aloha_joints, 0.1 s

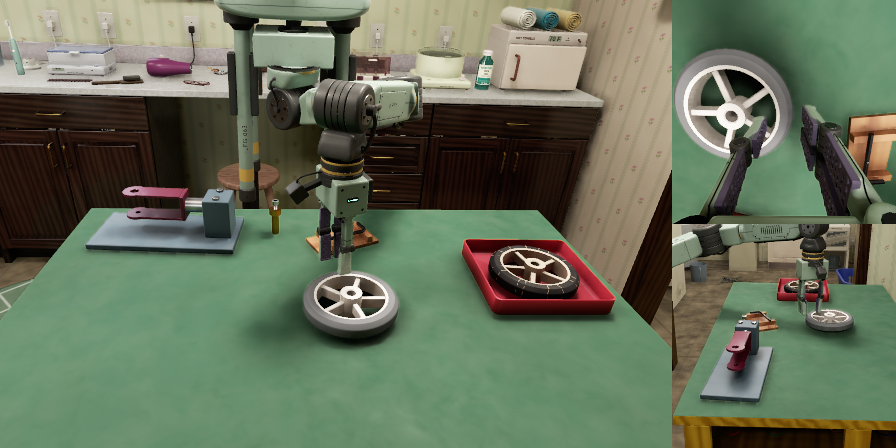R joints -43 104 84 73 78 100 41, 825 57 66, 0 1 -100, -96 -30 0, 38. Torso joints 592. Base. Camera 1481 -32 486, -87 11 -48, 10 99 4
[-0.747, 1.820, 1.466, 1.266, 1.370, 1.747, 0.721, 0.32, 0.592, 0.000, 0.000, 0.000]

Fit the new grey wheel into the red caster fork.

[-0.745, 1.813, 1.469, 1.272, 1.373, 1.738, 0.718, 0.32, 0.592, 0.000, 0.000, 0.000]
